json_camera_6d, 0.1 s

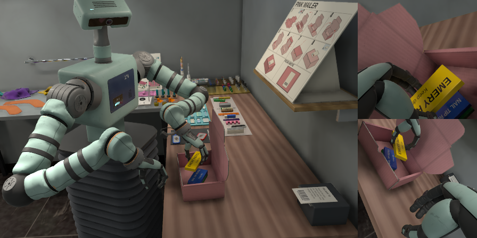R -79 205 897, 5 92 39, 92 -20 34, 22, tips 12 22 104, 18 57 106, 3 56 105. L 66 159 1112, 6 92 40, -91 -12 40, 37, tips 14 -12 104, 18 -62 106, 3 -62 105. Base. Camera 688, -6 -92 -40
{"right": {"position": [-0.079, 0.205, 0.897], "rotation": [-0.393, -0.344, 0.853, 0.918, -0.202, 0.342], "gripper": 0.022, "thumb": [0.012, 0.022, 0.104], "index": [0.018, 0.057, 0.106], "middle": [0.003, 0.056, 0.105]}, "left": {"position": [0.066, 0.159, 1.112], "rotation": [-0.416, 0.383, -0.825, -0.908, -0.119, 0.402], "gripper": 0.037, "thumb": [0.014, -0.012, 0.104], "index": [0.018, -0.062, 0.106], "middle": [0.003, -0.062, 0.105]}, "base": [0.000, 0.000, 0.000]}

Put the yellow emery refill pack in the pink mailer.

{"right": {"position": [-0.079, 0.204, 0.898], "rotation": [-0.393, -0.343, 0.853, 0.918, -0.200, 0.343], "gripper": 0.021, "thumb": [0.013, 0.022, 0.104], "index": [0.018, 0.057, 0.106], "middle": [0.003, 0.056, 0.105]}, "left": {"position": [0.075, 0.192, 1.129], "rotation": [-0.416, 0.381, -0.826, -0.907, -0.117, 0.404], "gripper": 0.022, "thumb": [0.014, -0.024, 0.102], "index": [0.017, -0.054, 0.104], "middle": [0.003, -0.057, 0.104]}, "base": [0.000, 0.000, 0.000]}
